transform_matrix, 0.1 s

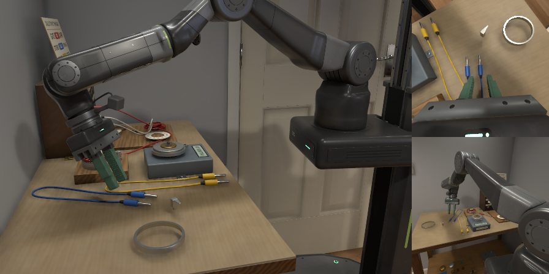R 663 278 58, -40 12 -91, 29 96 0, 30. Base. Camera 529 975 363, -7 -95 -30, -100 8 -1
matrix: -0.869 0.289 -0.401 0.663 0.264 0.957 0.119 0.278 0.418 -0.002 -0.908 0.058; gripper: 0.030
base: 0.000 0.000 0.000

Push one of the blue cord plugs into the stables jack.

matrix: -0.871 0.288 -0.397 0.650 0.263 0.958 0.119 0.283 0.415 -0.001 -0.910 0.034
